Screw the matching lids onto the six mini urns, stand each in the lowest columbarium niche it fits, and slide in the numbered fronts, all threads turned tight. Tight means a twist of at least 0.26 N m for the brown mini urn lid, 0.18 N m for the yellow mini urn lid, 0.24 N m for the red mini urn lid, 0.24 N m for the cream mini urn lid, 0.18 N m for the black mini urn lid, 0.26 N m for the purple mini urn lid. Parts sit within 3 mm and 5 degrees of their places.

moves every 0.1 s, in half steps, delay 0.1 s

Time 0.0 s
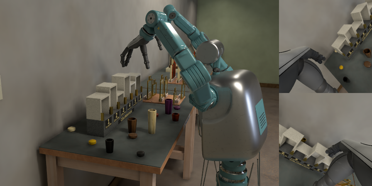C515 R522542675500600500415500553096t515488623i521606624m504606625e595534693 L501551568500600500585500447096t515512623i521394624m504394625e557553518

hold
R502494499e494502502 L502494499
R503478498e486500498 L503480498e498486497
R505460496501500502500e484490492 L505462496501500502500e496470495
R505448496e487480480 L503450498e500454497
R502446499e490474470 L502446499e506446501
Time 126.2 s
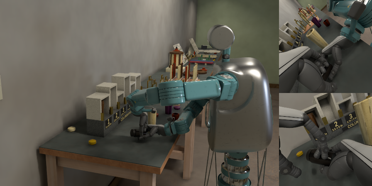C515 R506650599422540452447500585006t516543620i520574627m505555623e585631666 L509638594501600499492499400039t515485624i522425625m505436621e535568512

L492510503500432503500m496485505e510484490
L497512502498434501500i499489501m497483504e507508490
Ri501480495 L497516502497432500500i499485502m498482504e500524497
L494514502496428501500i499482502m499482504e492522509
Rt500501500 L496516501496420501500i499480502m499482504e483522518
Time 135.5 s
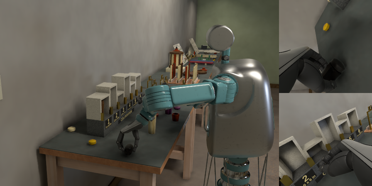C515 R506619662411539475473498596000t515543624i521553625m504550625e598626701 L492646565497595468600500492035t515481624i521430626m504432626e523572509

L500476500t502474493i499516495m500505497
Lt502474493i499517495m500507498
Lt502474493i499517495m500508498
L500500500
hold
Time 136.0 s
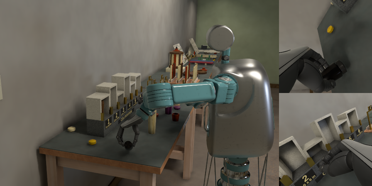C515 R506619662411539475473498596000t515543624i521553625m504550625e598626701 L492642565497595468600500492031t515478624i521431625m504432625e523570509

hold
L500508500t502478494i500515496m501506498
L500516500t502481495i500513497
L500520500t502482496i500512497m501505498
L500518500t502484497i499511498m500505499
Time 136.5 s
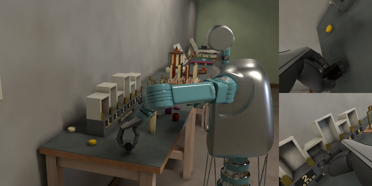C515 R506619662411539475473498596000t515543624i521553625m504550625e598626701 L492645565498595468600500492032t515478624i521431625m504432625e523572509

L500518500t502485497
L500520500i499510498m500505499
L500518500t502486497
L500514500m500504498
Li500509498
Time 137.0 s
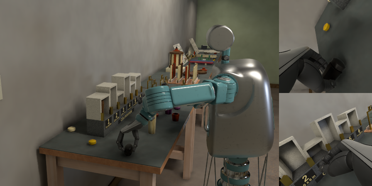C515 R506619662411539475473498596000t515543624i521553625m504550625e598626701 L492649565497595468600500492032t515479624i520431626m504432625e523574510

L500504500
hold
Lt501487497
hold
Lt500493499i500505499m500501500
Lt500499500i500500501m500500501
Lt500501500i500499500m500499500
Lt500501500i500499500m500498500
L500502500t500502500i500498499m500498499
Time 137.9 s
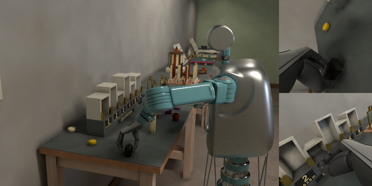C515 R506619662411539475473498596000t515543624i521553625m504550625e598626701 L492649565497595468600500492034t515480624i521429626m504431625e523574510

L500504500t500503500i500497500m500497500
L500506500t500507500i500493500m500492500
L500506500t500505500i500494500
Lt500501500
hold
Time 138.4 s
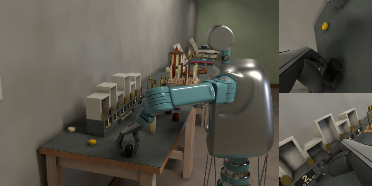C515 R506619662411539475473498596000t515543624i521553625m504550625e598626701 L492651565498595468600500492048t515486624i521422626m504423625e522575510

hold
L502502503t500496500i500503500m500502500
L504502505t500494500i500506500m500505500
hold
Lt500496500i500506500m500505500
Lt500496500i500506500m500505500
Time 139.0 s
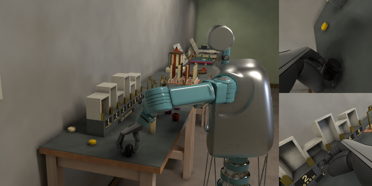C515 R506619662411539475473498596000t515543624i521553625m504550625e598626701 L493651565497595468600500492038t515480624i521427626m504427625e522575511

Lt500500501i500501500
Lt500501500m500505500
Lt501494499i500506499m500501500
Lt502481496i500514497m500504499
Lt502470491i500520494m501507497
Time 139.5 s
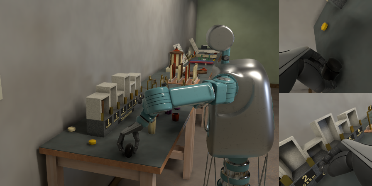C515 R506619662411539475473498596000t515543624i521553625m504550625e598626701 L493651565497595468600500492034t515480625i521430626m504431625e522575511

Lt503468489i499521493m501509496
Lt503468489i499521493m501511496
hold
hold
hold
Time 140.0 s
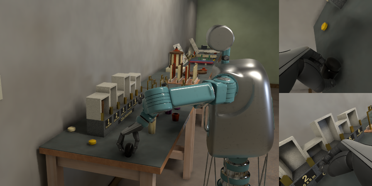C515 R506619662411539475473498596000t515543624i521553625m504550625e598626701 L493651565498595468600500492030t515477624i522432625m505431625e522575511

L501496502
L501488502e500490500
L500472500e500476497
L500458500e502472493
L500458500e504478492
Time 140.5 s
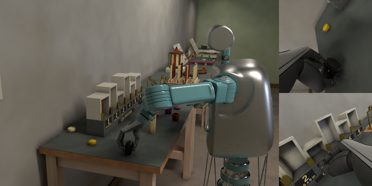C515 R506619662411539475473498596000t515543624i521553625m504550625e598626701 L493647565497595468600500492030t515477624i522432625m505431625e522573511

L500464500e504482492
L499480498e504494495
L500492500e502498496
hold
hold
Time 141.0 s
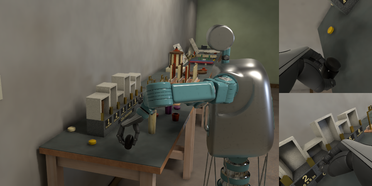C515 R506619662411539475473498596000t515543624i521553625m504550625e598626701 L493641565498595468600500492030t515477624i522432625m505431625e523569509

hold
R501498502503498498500t501501500i499500500m500502500 L501494504502500499500t503473491i498519494m500510497
R501498502508494494500t500489501i500510501m500510501 L502488509t503475493i498517495
R502496503515490486500t500477501i501521501m500522501 L504480515507502500500t502477494i498516496m500509498
R502496503520486480500t500474500i500523500m500524500 L507472522512502499500t501478494i499515496m500508498
R504496502523482477500m500518499 L509460531515500496500t501479494m500507498
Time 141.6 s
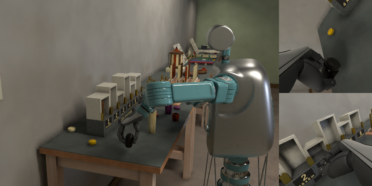C515 R506619662414545474469494595013t515533625i521562626m504560626e598624703 L493639567498596471600500492030t516477624i521432626m504431625e523569509

R505496504526482478500e486466528 L510450540516500495500i500514496
R504496505526482478500 L511446544518500497500t501480495
R502496503525482476500 L514448545519500498500i499513496
R503496500525480476500i500501500 L516448543520500497500e500476507
R504494502526480475500 L518448544519500495500t500480495m500506498
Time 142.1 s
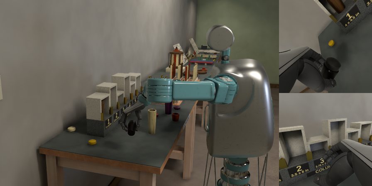C515 R508618663432569475450481584048t515515625i521578626m504578625e594614710 L496625579500599487600499491031t516478624i521432626m504431625e523563510

R504496505525482476500 L521450544519500495500
R502496503525480476500 L522454546520500497500
R501496502525480476500 L525456546520500497500
R504496502526480478500 L528458547522500496500
R504496502524480479500e482466509 L532464548523500497500
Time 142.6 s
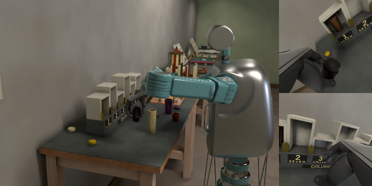C515 R509618664451585482433476570049t515515625i521579626m504578625e590608712 L502614591503600504600497491031t515478624i521432625m504431625e523560513

R501498502523480477500 L535468549523500497500e496486518
R501498502523478477500 L536472550525498496500
R503496500523478477500 L539474551525498496500
R504498502523478477500 L539478551523498497500
R503498500523476477500 L539484554523500497500
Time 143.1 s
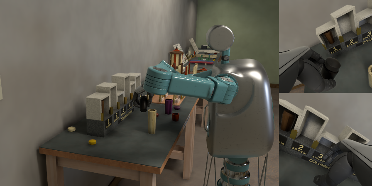C515 R511618665473596496415478548049t515515625i521579626m504578625e584598713 L512604606505596527600497491031t515478624i521432625m504431625e520557519

R503498500523476477500 L539490554525500496500
R504498499521476479500 L537496555526500498500e491508537
R503500500521476479500 L538502556524500499500e489510541
R504500502521476479500 L537510558523500497500e488520547
R504500502520474477500 L535514559523500497500e488528550
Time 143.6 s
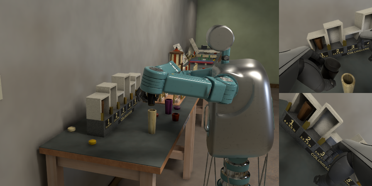C515 R512618666490599511404487526049t515515625i521579626m504578625e581593713 L521603620507589545600497491031t515478624i521432625m504431625e518559527

R504500499519474478500 L534520557522500499500e489530551
R503498500519474478500 L533524556522500499500e492534552
R506500501519474478500 L530526555522500499500e495540552
R506502501517474477500 L525532556522500499500e497546552
R503500500516472478500 L521536557520500500500
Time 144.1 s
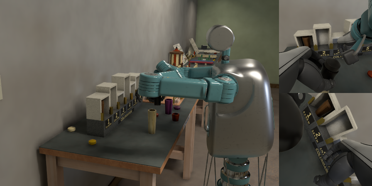C515 R514618667506595530400507499049t515515625i521579626m504578625e576586710 L530608638508577564600498491031t515478624i521432625m504431625e515570543

R504500499516472478500 L518540557520502500500
R506500501516472478500 L514542555517502499500
R506502501516472478500 L512544551514502499500e509550538
R506502501516472478500 L510546553516502501500e514562532
R506502501515472476500 L507548552516502501500e519578525
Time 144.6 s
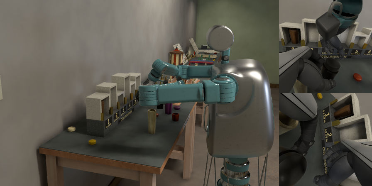C515 R516618668515587547407529477049t515515625i521579626m504578625e573582708 L534619653509566575599499489031t515478624i521432625m504431625e517585554

R506500501513472477500 L503550550514502499500e525586519
R506502501513472477500 L501550550514502499500e531590514
R508502501513472477500 L498550550513502500500e537588512
R508500501513470477500 L498552550513502500500
R508500501511470479500e491474492 L498550550513504500500e538562516
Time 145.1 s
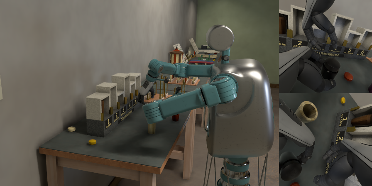C515 R518618668518578561422549461049t515515625i521579626m504578625e570580705 L535631666511557582599500487031t515478624i521432625m504431625e523603558

R507502502510470477500e492466493 L496550548512504499500e539560515
R507500502510470477500 L497546542510502500500t500481495i500512497m501506498
R508500501509470476500e491482489 L497540530508500501500e534542512
R508500501507470477500e493474490 L498534517e531538501
R508500501506470478500 L498524507502500499500e520528497
